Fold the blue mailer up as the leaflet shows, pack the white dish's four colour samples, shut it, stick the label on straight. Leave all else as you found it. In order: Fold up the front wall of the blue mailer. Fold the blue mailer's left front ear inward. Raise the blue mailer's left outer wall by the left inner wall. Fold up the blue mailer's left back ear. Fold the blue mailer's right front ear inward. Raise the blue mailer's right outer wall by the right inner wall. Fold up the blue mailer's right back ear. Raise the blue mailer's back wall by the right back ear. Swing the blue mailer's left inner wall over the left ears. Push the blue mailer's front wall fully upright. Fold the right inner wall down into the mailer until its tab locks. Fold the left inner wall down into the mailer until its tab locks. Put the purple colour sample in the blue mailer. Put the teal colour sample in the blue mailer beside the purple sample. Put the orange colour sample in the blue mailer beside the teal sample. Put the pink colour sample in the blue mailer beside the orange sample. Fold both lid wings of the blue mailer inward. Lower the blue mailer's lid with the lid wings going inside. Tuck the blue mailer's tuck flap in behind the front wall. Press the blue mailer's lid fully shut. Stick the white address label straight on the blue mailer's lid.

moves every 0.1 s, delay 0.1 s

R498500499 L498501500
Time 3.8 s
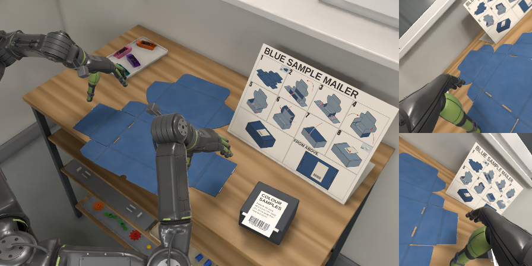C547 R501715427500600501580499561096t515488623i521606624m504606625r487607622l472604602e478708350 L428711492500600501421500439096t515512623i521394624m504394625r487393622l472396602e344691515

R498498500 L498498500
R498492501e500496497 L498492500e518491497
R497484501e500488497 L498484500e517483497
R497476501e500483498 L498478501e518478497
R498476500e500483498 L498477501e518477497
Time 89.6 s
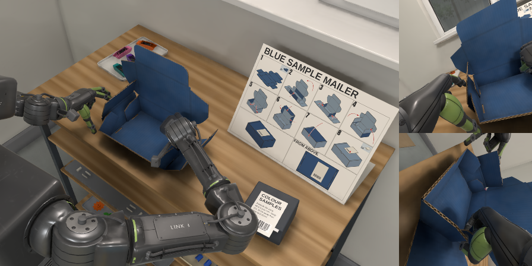C547 R485739467537586534433499574000t517535606i520550606m506545562r490543556l478542551e517699366 L423727482540589522463537415096t515512623i523403626m506394625r490460566l479461559e323690478

Li500502501
Li500501501
Li499502501
L500500499i500501500
L501500499499500501500i500500499
Li500498499
L501499499500500500500
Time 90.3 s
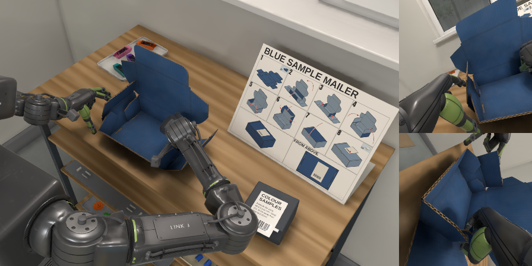C547 R485739467537586534433499574000t518535606i520550606m506545562r490543556l478542551e517699366 L423727482539590521463536414096t515512623i523403626m506394625r490460566l479461559e324690478

hold
Li501501500
L501500499500498499500e504497502
R501506498 L502500498499494498500i501501501e508501504
R501507498 L502500496499492497500i500503501
L502501495499491496500i500501500
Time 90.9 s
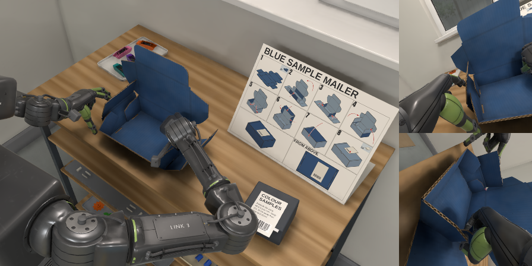C547 R485739467537586534433499574000t518535606i520550606m506545562r490543556l478542551e517699366 L423727482540589522467536413096t515512623i523402626m506394625r490460566l479461559e326690479

R501508498 L504500499499493497500
L507500506i501499500
L509500512500499500500i501500500
L510500514
L510500513
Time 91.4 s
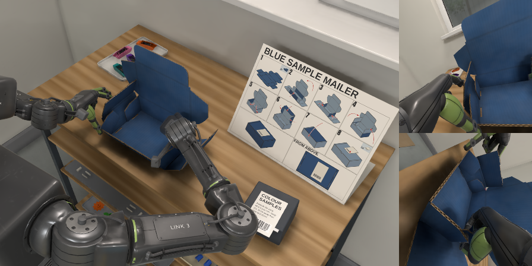C547 R485740467537586534433499574000t518536606i519550607m506545562r490543556l478542551e517699366 L426728484541588525478536409096t515513623i523403626m506394625r490460566l479461559e332693480

L510499513
L508499510t500498501i500501501e504496502
L504499505
Li500501500
L501500500t500496501i500499499
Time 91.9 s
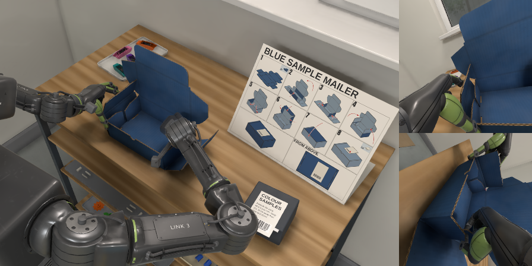C547 R485740467537586534433499574000t518536606i519550607m506545562r490543556l478542551e517699366 L430727489541588525477536409096t515515622i523403627m506394625r490460566l479461559e333692481

Li500498499
L502500499502503500500t501495502i500497499
L505499499503509502500i500499500
L507499498504513503500t501495502
L508499498505514503500i501501500
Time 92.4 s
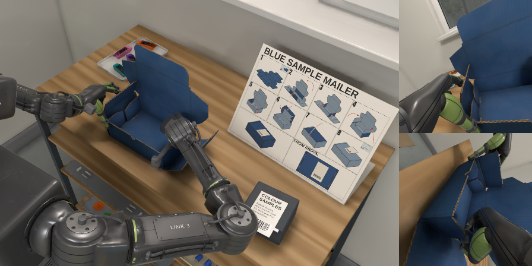C547 R485740467537586534433499574000t518536606i519550607m506545562r490543556l478542551e517699366 L431727489541588524469538413096t514512623i522400626m506394625r490460566l479461559e331691480

L508500498504514503500t502497501
L509500498502514504500
L509501497500514505500i502502501
L509502496499515506500i502504502
Ri503486491 L509504496499514508500t501498501i502504501e504488502
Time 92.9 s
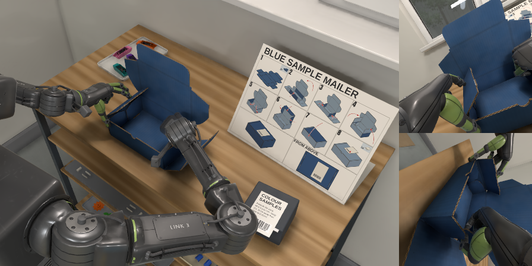C547 R485740468537586534433499574000t518536606i519550607m506545562r490543556l478542551e517699366 L435728488540590517446538425096t515511623i522400626m506394625r490460566l479461559e328687480

L508506496498511510500i503504501e510486504
L508507497498507512500i503502500e515485506
Re501500499 L507509497498504514500i503498499
L505507498499502512500i503496499
L502505499499501507500i502493498
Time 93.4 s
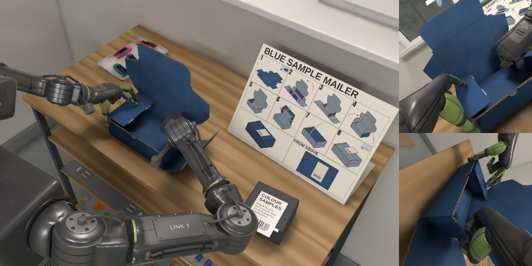C547 R486740468537586534433499574000t518536606i520550607m506545562r490543556l478542551e517699367 L437730487526596510431526433096t515512623i524404627m506393625r490460566l479461559e334681482

L500504499i501491497
Lt501498501i499492498m500503501
Lm500504501
L500504502498498502500m499505501
L502505505498495503500
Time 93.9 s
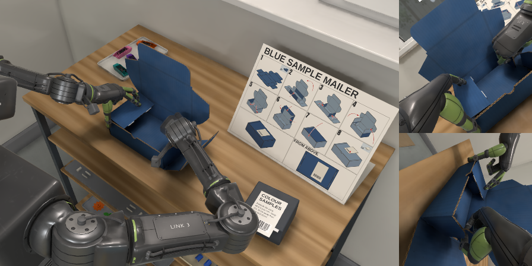C547 R486740467537586534433499574000t518536606i520550607m506545562r490543556l478542551e517698367 L438730486522597510429523434096t516512623i524396625m507391624r490460566l479461559e336680482

L501506506497493504500t500498501m499505502
L499506506496492504500m498503502
L498506505496493503500t500497501
Rt504518489i503486490 Lm496502501
Lt501495502
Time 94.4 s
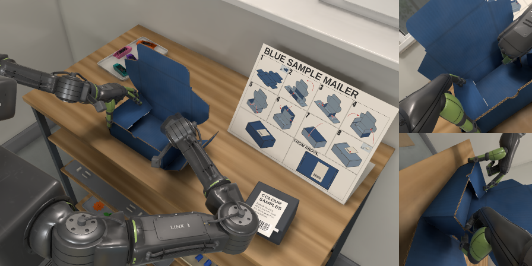C547 R486740467537586534433499574000t518536606i520550607m506545562r490543556l478542551e517698367 L439731488517598508434518427096t514515622i524395624m509395626r490460566l479461559e340680483

Lt501494502m495501500
hold
L498504504499497502500t502494502m494500500
L498505505497496503500t502494502
L497506505496496503500m494501500
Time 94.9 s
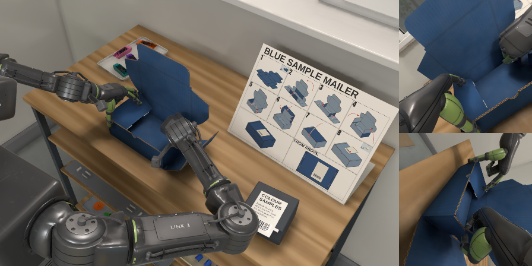C547 R486740467537586534433499574000t518536606i520550607m506545562r490543556l478542551e517698367 L439731488516598507434516427096t514513623i524395624m508394625r490460566l479461559e340679483

Lm494502501
Lm493502501
Lm493503501
hold
L497506505497497503500m493503501
L497507505496496504500m492503502
L497508505496496505500t502497501m492504502
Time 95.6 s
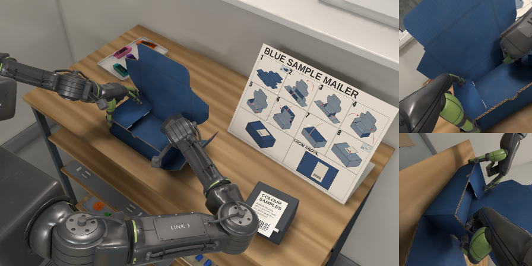C547 R486740467537586534433499574000t518536606i520550607m506545562r490543556l478542551e517699367 L439731488515599505434514426096t515511623i524395624m507392624r490460566l479461559e341679483

L497508505496497504500
L496509505m493505502
hold
hold
Lt501498501
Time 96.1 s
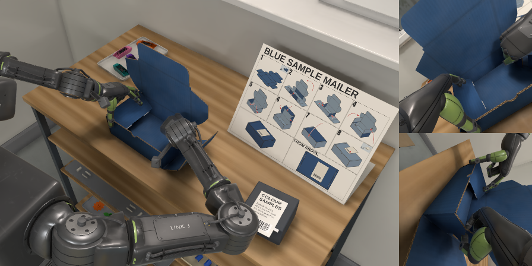C547 R486740467537586534433499574000t518536606i520550607m506545562r490543556l478542551e517699367 L439731488514599504434513426096t516512623i524395624m506393625r490460566l479461559e342679483

Rt504518490i503485489 Lt500495501i499508501m498507501
Lt499500500m500506500
L496509504i500506500
L497509503i500502500m499508501
L498508502m497509502
L498508501m497509502
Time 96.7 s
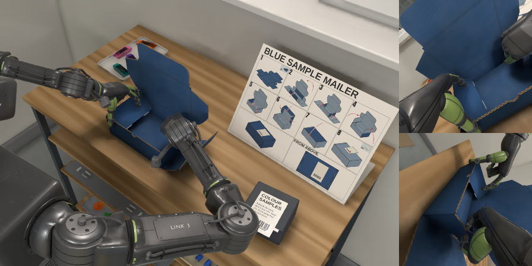C547 R486740467537586534433499574000t518536606i520550607m506545562r490543556l478542551e517699367 L439731488513599504435512425096t516514622i524403625m509394623r490460566l479461559e342679483

hold
hold
Lm497508502
Lt500493502i500502500m497505502
Lt500487504i500506501m497508502r500500498l500500498
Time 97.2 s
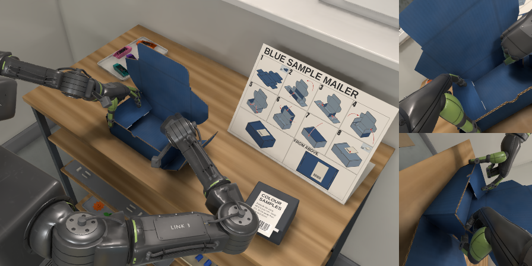C547 R486740467537586534433499574000t518536606i520550607m506545562r490543556l478542551e517699367 L439732488513599503435511425096t515513623i524404625m510396624r490460566l479461559e342679483

Rt503511495i502490494 Lt501480505i500509501m497512502r500500497
R500507499t500502499i500498499 Lr500500497l500500497
R500506499t500498500i500501500 Lt501480504i500506500m496515501r500500497
R500505500t501496501i500504500 Lm496515501r500500497l501499498
R500503500t501492500i499512500m500500502r500499501l500499501 Lt502483503i500503500r500500497l501499498
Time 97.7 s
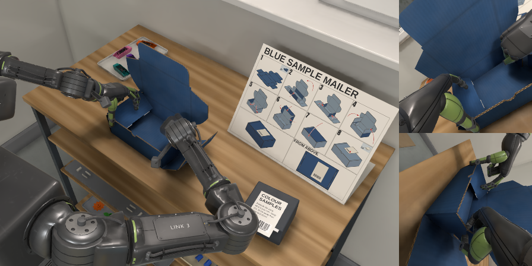C547 R485740467537587533433500574000t518534606i519551607m506545562r490543556l478542551e517699367 L439732488513599503435511425083t513504625i524414626m510398624r490460562l479460556e342679483

Rt499487500i498518500m500499506r500499502 Lt502487502i500503500m497512501r500500497l500499498
R500493500500499501500i498513501r500498506l501498505 Lt501492500l500500498
R501483500499498505500t499499501m500497507r500499504l501499504 Lt501496500i500499499m498505500r500499497l500500498
R504472500498498510500m500500507r500499507 Lt501500499l500499498
R506462499497497513500t500504500l501499503 Lt501502499
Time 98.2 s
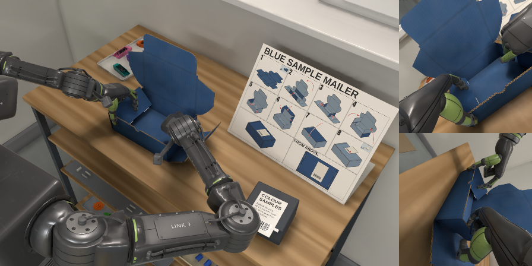C547 R486737467532589533432497573017t517523607i517568608m506542570r490541561l478540555e517697366 L439733489512599502435509424068t514495626i524416626m507408625r491459558l479459553e343679483

R507459494496497515500r500499503 Lt501503499r499498500
R508459488496496516500r500500502l501499502 Lr499499502l500501502
R510463481497496517500m500500501l500500502 Lr500500503
R510469473497496517500 Lt500501500r500501503l501501503
R508477473497496514500 Lr500501503l501501503
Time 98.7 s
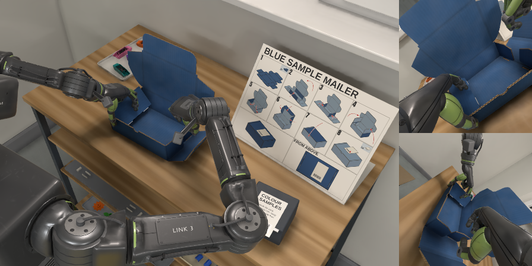C547 R489717461503596529430481569014t517526606i517568608m506544574r490540566l479539559e520691362 L439733489511599502435509424073t515499625i524415625m507408625r490459559l478459554e343679483

R504488484498498508500 Lm500501500r500500503
R500497495 Li500499500r500500502l500501502
Lt501500500r500500502
Ll500500501
hold
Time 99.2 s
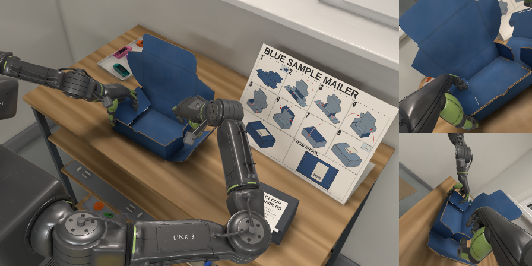C547 R491712455493596527431475568014t517526606i517568608m506544574r490540566l479539559e521690356 L439733489511599502436509424074t515501625i524415625m507408625r490459563l479461557e343679483

R499499500 Ll500500501
Lr500500501
R498500500
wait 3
Rt500500501i500500501
Rt501496507i499506509m499500508
Rt501483516i501520516m499506527
Rt499470516i503531514m499532545
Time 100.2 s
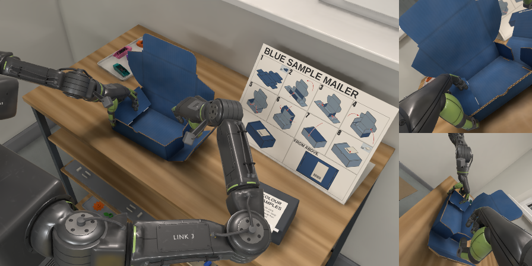C547 R490713455493596527431475568016t517525608i517570611m506543576r490540566l479539559e521690356 L439733489511599502436509424075t515501625i524414625m507408625r490459564l478461558e343679483

Rt498468509i504526507m501554540
Rt499479501i503511501m503551523 Lt500501499i500490500m499496500
Rt498490498i503505499m500533504
Ri503503499m500515499 Lt500501500
hold
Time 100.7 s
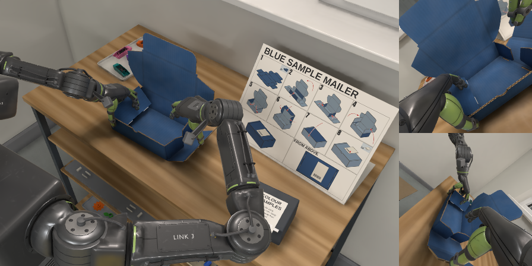C547 R490713455493596527431475568096t516489623i522604625m507602626r490540566l479539559e521690356 L439734489511599502436509424081t515502624i524405625m507405625r490459564l478461558e343679483

Lt500501500i500499500m499498501r500500502l501500502
hold
hold
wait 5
Lm499499500
hold
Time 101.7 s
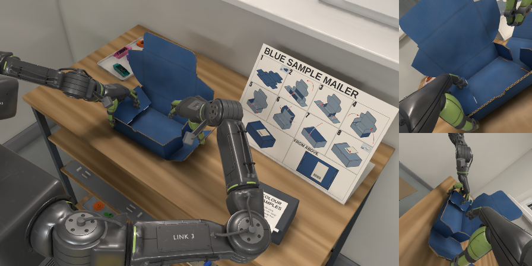C547 R490713455493596527431475568096t515488623i524605624m506606625r490540566l479539559e521690356 L439734489511599502436509424084t515503624i524404625m506404625r490459566l479461560e343679483

hold
hold
hold
hold
hold
hold
hold
hold
hold
Lm500501500
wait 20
Lm499501501
Ri499500500m500497500
Ri497500500m499481498
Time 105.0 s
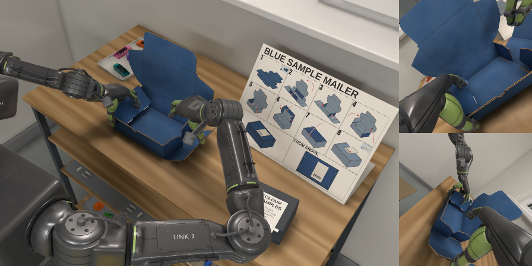C547 R490713455493596527431475568096t515488623i524605624m506606625r490540566l479539559e521690356 L439734489511599502436509424084t515503624i524404625m506403625r490459566l479461560e343679483

Ri494500500m498453483 Lm500501500
Ri493500500m499445460
Rm501461455
Rm501485468
Rm501497487
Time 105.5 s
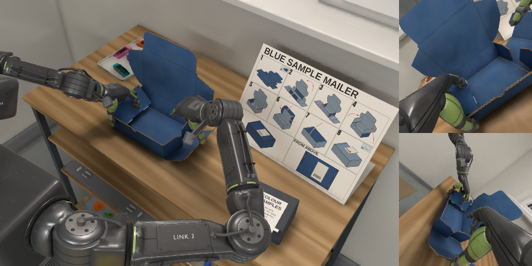C547 R490713455493596527431475568073t515488623i516605624m505546588r490540566l479539559e521690356 L439734489511599502436509424084t515503624i524404625m506404626r490459566l479461560e343679483

hold
Rm500500499
hold
R499499500t500511502i499495501
R499499504500500498500t500517500i499488501
R498500509500501495500t500517496i499488500
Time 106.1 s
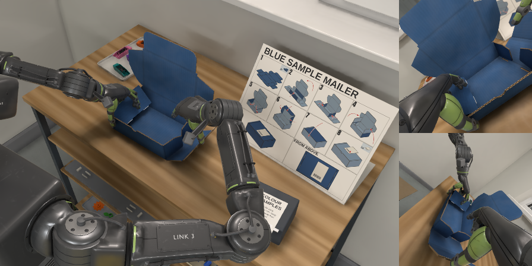C547 R490713456494596527430476568058t515497624i515598626m506543575r490540566l479539559e521690357 L439734489511599502436509424084t515503624i524404625m506404626r490459566l479461560e343679483

R498501512501501493500t500513490i500492498
R498501512501501494500t501512484i500491488
R497501511501501494500t501511487i501488482 Lm499501500
R497501511501502494500t501513492i501490485
R497502511502502494500t501510497i502490493
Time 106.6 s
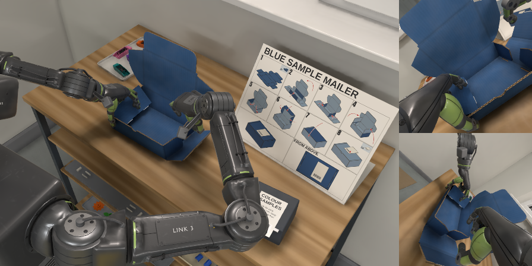C547 R490714462505596528430483569027t516519607i516578609m506543575r490540566l479539559e520689363 L439734489511599502436509424084t515503624i524404625m506404625r490459566l479461560e343679483

R498502511502501493500t501504499i502490499
R498502511501501493500i500495500
R497503511501501494500i500496500e498494510
R497504510501501494500e498495509
R497504509501501494500t500503500 Lm500501500
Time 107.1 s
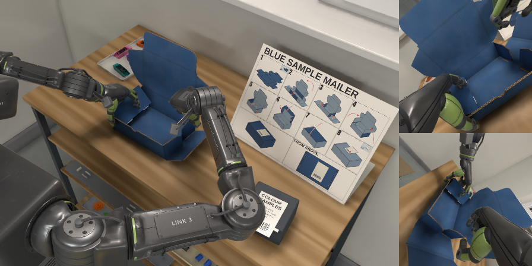C547 R490716468516594530430490570018t517523606i517569608m506543575r490540566l479539559e519688367 L439734489511599502436509424084t515503624i524404625m506404625r490459566l479461560e343679483

R497505509501501494500t500501500i501498499m500500499
R497506509501501494500t500505499i501494498m500500497r500500497l500501498
R497507508501501493500t500501500i500498500m501500500r500500499l500501500
R496507507502502493500t500505499i500496499m500500499r500500498l500500499
R496508506502502494500t500499501i499503501m500500502r500500502l500500501 Lm499501500
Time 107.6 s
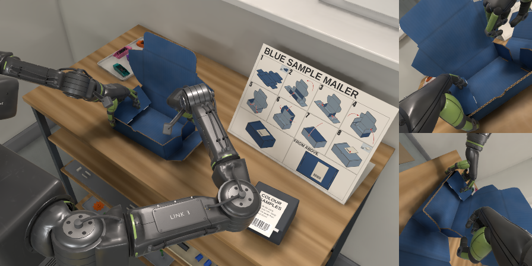C547 R489720473527591530430497572012t517527606i518565607m506543573r490540565l478539558e518687372 L439734489511599502436509424084t515503624i524404625m507404625r490459566l479461560e343679483

R497509505501501495500
Rt500498501l501500501
R498501500500500498500
hold
hold
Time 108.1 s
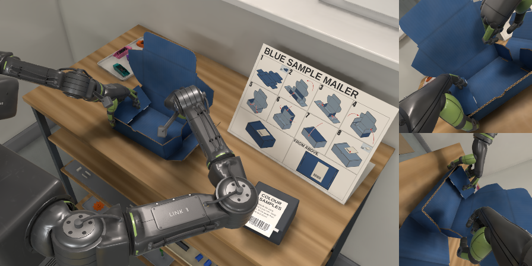C547 R488723475534589531431501573014t517526607i517567608m506543574r490540566l479539559e516688375 L439734489511599502436509424084t515503624i524404625m506404625r490459566l479461560e343679483

R500499499
hold
hold
R500498499
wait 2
R500499499
hold
R500504500
R501512502
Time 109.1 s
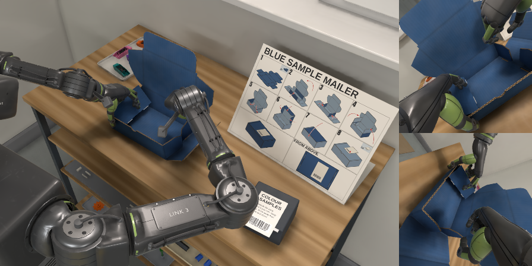C547 R489722475534589531431501573014t517526607i517567608m506543574r490540566l479539559e517688375 L439734489511599502436509424084t515503624i524404625m506404625r490459566l479461560e343679483

R501518503
R501519503
R501519503
R502519503
R501514502 Lm500500501
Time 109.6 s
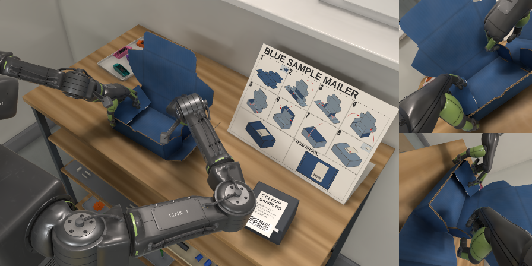C547 R490731477534589531432501573014t517526607i517567608m506543574r490540566l479539559e516692375 L439734489511599502436509424084t515503624i524404625m506404625r490459566l479461560e343679483

R500507500
hold
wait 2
Rt501505500i501495500
Lm499501500
Rt500504500i500495500
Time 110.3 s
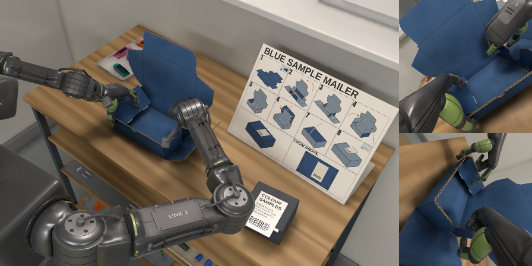C547 R490735478534589531432500573012t517527607i517566608m506543574r490540566l479539559e515694375 L439733489511599502436509424084t515503624i524404625m507404626r490459566l479461560e343679483

Rt500502500i500495500
Ri501495500 Lm499500499
Rt500502500i501495500
Rt500503500i501495500
Rt500504500i500495500
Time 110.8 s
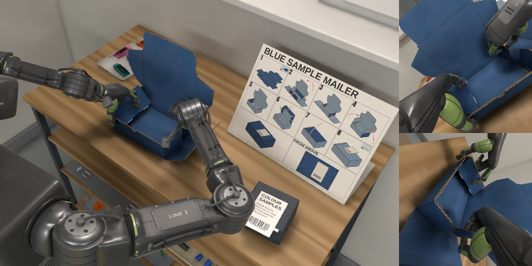C547 R490735478534589531432500573003t518533607i519558608m506543573r490540566l479539559e515694375 L439734489511599502436509424084t515503624i524404625m506403625r490459566l479461560e343679483

Ri500495500
Rt500503500i500496500
Rt500503500i500500499 Lm500501501
Rt500499499i500499499
Rt501505496i502493496m500501499r500500498l500500499
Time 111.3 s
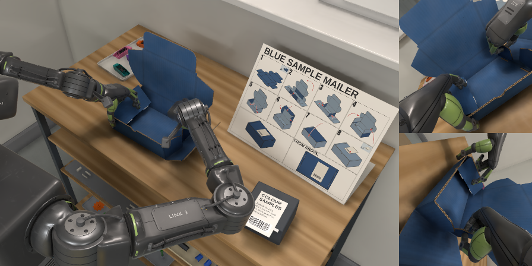C547 R490735478534589531432500573000t518537607i519554608m506543573r490540566l479539559e515694375 L439734489511599502436509424084t515503624i524404625m506403625r490459566l479461560e343679483

Rt502512492i503487492m500500497r500500497l500500497
Rt502517489i503483488m500500497 Lm499501500
Rt502515491i502486490m500500497r500500497l501500497
Rt502516490i503484489m500500497r500500497
Rm500500497r500500497l501501498
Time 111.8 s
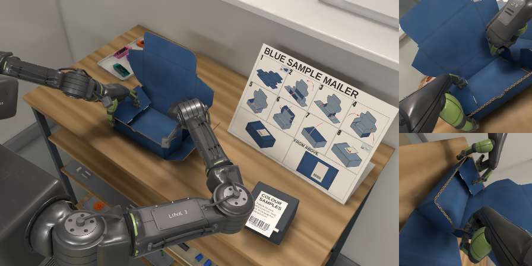C547 R490735478533589531431500573000t517537605i520552607m506544569r490540562l479539555e515694375 L439734489511599502436509424084t515503624i524404625m507403625r490459566l479461560e343679483

Rm500500497r500500497l500500498
Rm500500497r500500497l500500498
hold
Rt503516490m500500497r500501497l500501498
hold
Lm498501500
Rm500501499r499501499l500501499
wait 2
R499503497501501498500r500502499
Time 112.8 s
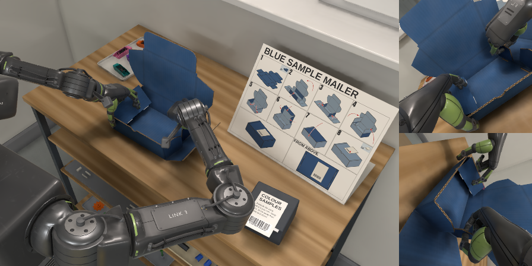C547 R490735478533589531431500573000t518537606i520552607m506544563r490542556l478541551e515694375 L439734489511599502436509424084t515503624i524404625m506403625r490459566l479461560e343679483

R497506495503501497500
R496509492 Lm499502501
R496509492501500499500
R498506494
Lm499502500
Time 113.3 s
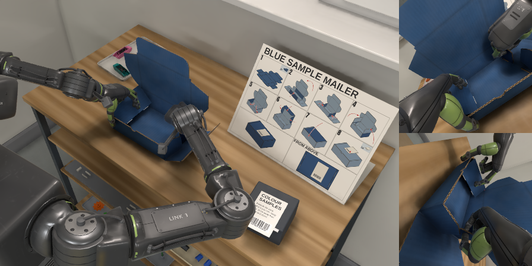C547 R488737476536587535431499573000t518537605i520552607m506545563r490543556l478541551e516696373 L439733489511599502436509424084t515503624i524404625m506403626r490459566l479461560e343679483

hold
hold
L499498501502500497500
L499496503503500493500
L498494505504501491500
